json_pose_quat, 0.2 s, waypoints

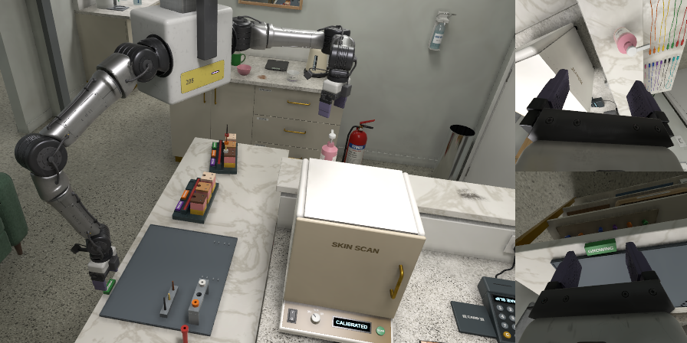R 122 -497 51, 0 0 -100, -50 87 0, 72. L 485 209 560, 0 0 -100, 0 100 0, 94. Base. Camera 1034 -961 1134, -48 68 -56, 78 62 7
{"right": {"position": [0.122, -0.497, 0.051], "rotation": [0.003, -0.260, 0.966, 0.001], "gripper": 0.072}, "left": {"position": [0.485, 0.209, 0.560], "rotation": [0.000, 0.000, -1.000, 0.000], "gripper": 0.094}, "base": [0.000, 0.000, 0.000]}

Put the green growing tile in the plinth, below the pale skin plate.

{"right": {"position": [0.123, -0.499, 0.045], "rotation": [0.003, -0.267, 0.964, 0.001]}}
